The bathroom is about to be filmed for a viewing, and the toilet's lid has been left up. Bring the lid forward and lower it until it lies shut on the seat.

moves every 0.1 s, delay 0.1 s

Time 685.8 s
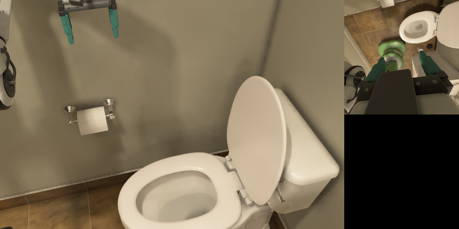C546 R449610419500600500597500526094e387577467

hold
R504501500501503500500
R510502500502507501500
R516503501503512502500
R521505502504516502500
R524506502505518502500
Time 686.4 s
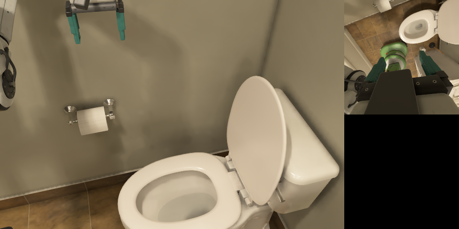C546 R454612419498600503599501513094e392577467

R525506501506519503500
R525506501505519502500
R525506502505518502500
R525506503505518502500
R525506502505518502500
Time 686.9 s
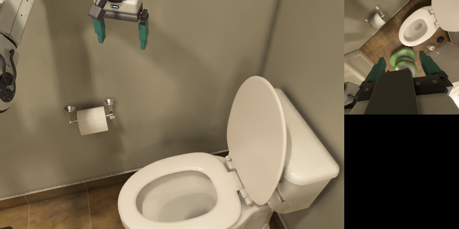C546 R468615420496599513598506479094e409578466

R524506502505518502500
R525506501506518502500
R526506501506519502500
R525506502505519502500
R525507503505518502500
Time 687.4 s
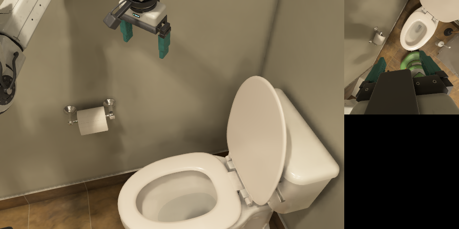C546 R481618421499597524584514448094e422579463

R525507502505518502500
R525507501505518502500
R525507502505518502500
R526507502505519502500
R526507502505519502500
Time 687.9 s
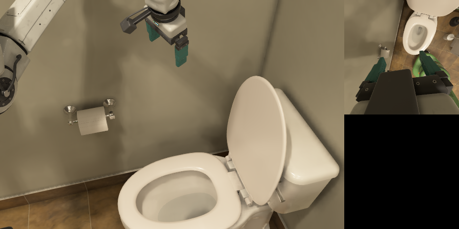C546 R495623423503595532561523425094e433582460

R525507501505518502500e512500493
R525507502505518502500e511499493
R525507502505519502500
R526508502505519502500
R526508501505518502500
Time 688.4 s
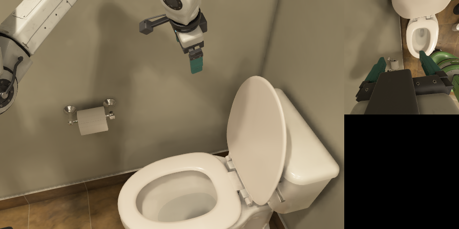C546 R508627424511592538531533411094e440583456

R525508502505518502500
R525508501505518502500
R525509501505518502500
R525509501505519502500e508502495
R524509502505519502500
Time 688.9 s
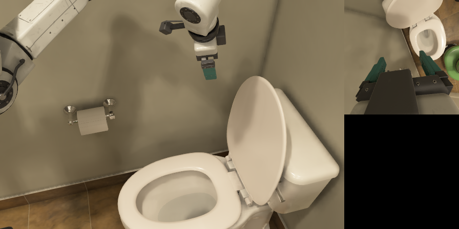C546 R522632425521589541498542409094e446586453

R524509502505519501500
R525510502505518501500
R525510502505518502500
R524511501505518502500
R524511501505519502500
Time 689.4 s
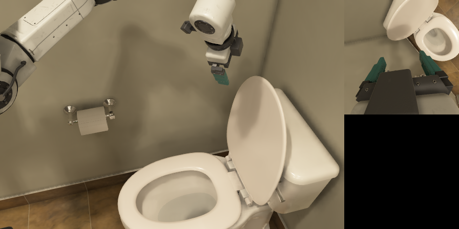C546 R536637426531586540466549420094e450589451

R524511502505519502500
R523512502505518502500e506506497
R522513502505518502500
R522513502505518502500
R522514503505519502500
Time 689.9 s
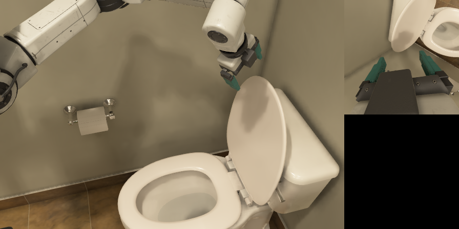C546 R548644427540584535440554441094e454594450

R522514502505519502500
R521515502505518502500
R519517503505518502500
R517518504505518502500
R514516503504516502500e502511500
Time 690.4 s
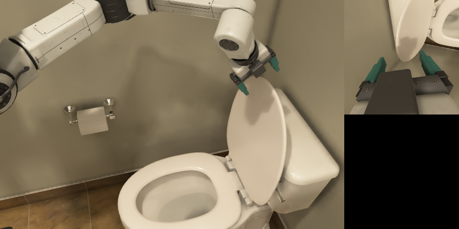C546 R559652429547584528422554470094e457601449

R511513502503513501500e502508500
R507507502502508500500
R502503501
hold
hold
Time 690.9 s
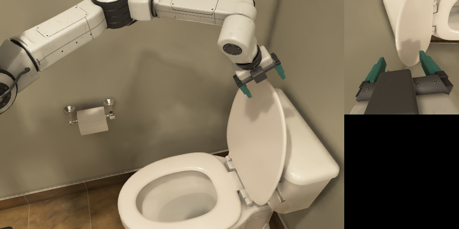C546 R563657430550583524417554486094e458605449

R501501500500500500488
R504509502
R508517503500501500476
R511523505
R512524506500500500470
R512523506
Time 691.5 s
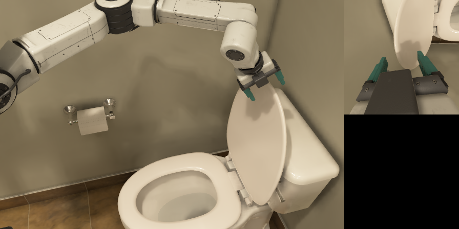C546 R566663431550583523417554486079e460610448

R511519505500500500476
R509515504
R506511503500500500487
R498506500
R489504498500499500497
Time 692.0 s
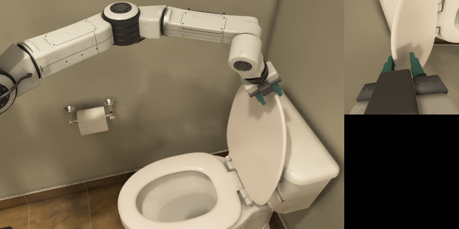C546 R571672434550583523417554486040e463616444

R480501494501499500500e490491511
R473499490502499501500e486486513
R465499486503498502500e486487513
R461500483505498502497e489486510
R457504481507497502500e491486507
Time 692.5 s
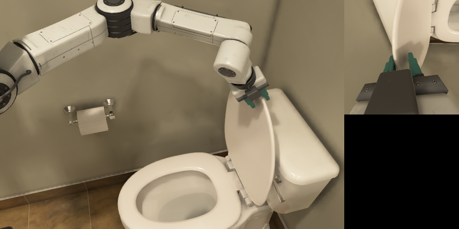C546 R560673430549583527417554486037e458612450

R454506480508496502500e494487504
R453509479508495502500e499491500
R454511479507494502500e503492496
R455514478507493502500
R456516478507493502500
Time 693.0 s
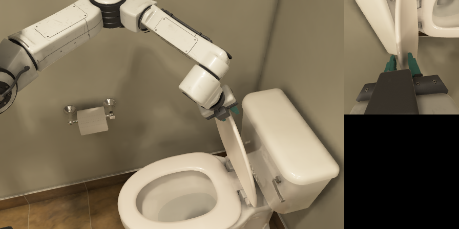C546 R536677419545580541417553487034e455606452

R457519478507492501500
R458522478506491501504e519513482
R459525478505490501500e519518482
R460528479505490500512e521522478
R462532480504489499500e524516472
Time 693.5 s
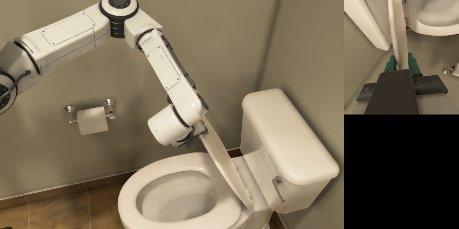C546 R514688408536575556418554481034e463612445

R464534482502489499521e524510469
R464535487500491499500
R463537491497493498526e505528490
R465538492496493497500
R468540492495494497517
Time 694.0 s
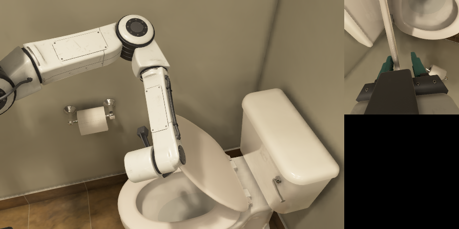C546 R494706400528572563424557468055e471622434

R469542493495494497500
R471543494495495496500e493537498
R474545494495495496500e492536497
R476546495494496497500e489535498
R477547495494496497500e487535499
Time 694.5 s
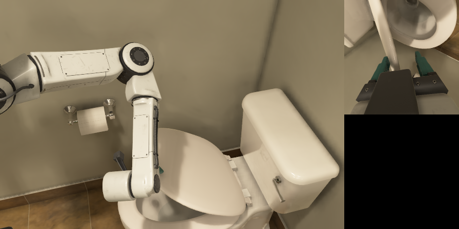C546 R478729396527576559432559456072e468642433

R479547495494496496500e485535498
R482548495494496496500e484534497
R484549496494497496500e484531497
R487548497493498496500e484529496
R489545497493498496500e484525497
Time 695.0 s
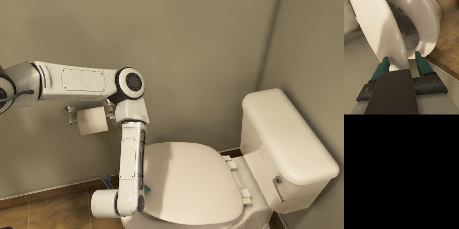C546 R467755394528580553440558445072e460661431

R492539499491498495500e483519502
R494532500490499494500
R496526500493499496500
R498521500
R499516499
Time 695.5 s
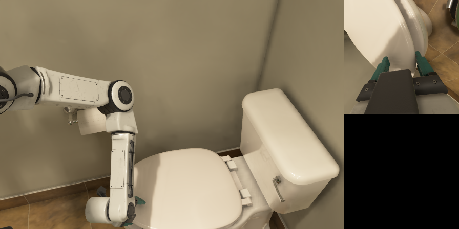C546 R463775393534584542447555435073e452672431

R499511499
R498506498
R498503497
R498501497
R498501497e503500497
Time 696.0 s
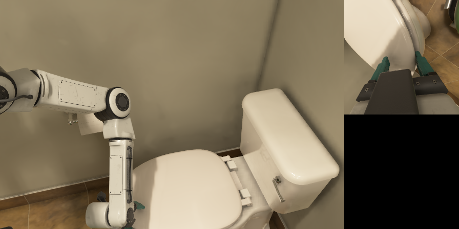C546 R462781392534584542447554435073e450676429

hold
R499500499
R499500499
R499500498
R499500498
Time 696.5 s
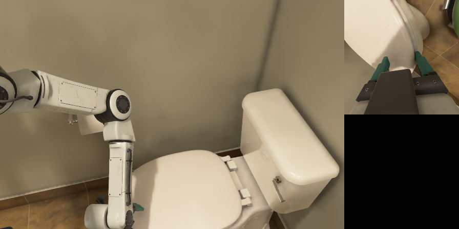C546 R461782391534584542447554435073e450676427

R499500499
R499501498
R498501498
R496499496
R494498494
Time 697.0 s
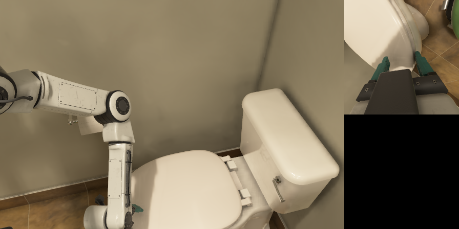C546 R461782390534584542447554435072e450677427

R496498495
hold
R500500499
hold
R499498499500500500514
R497487497
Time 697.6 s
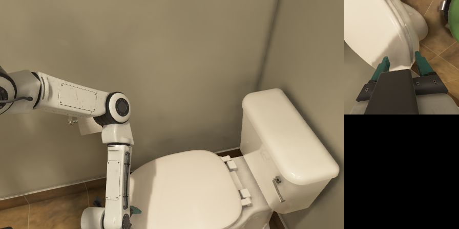C546 R459782388534584542447554435072e450678426

R495474493500500500522
R492462490e509487505
R491455489e511485504
R491453488e510487503
R491456489e508490502
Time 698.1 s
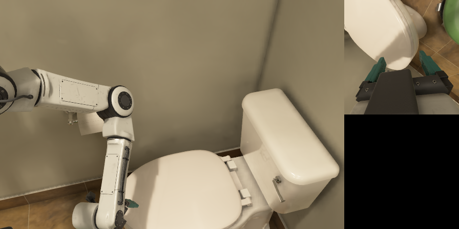C546 R456767384534584542447554435094e453673428

R493465492e506493500
R495475494
R497486497
R499495499
hold
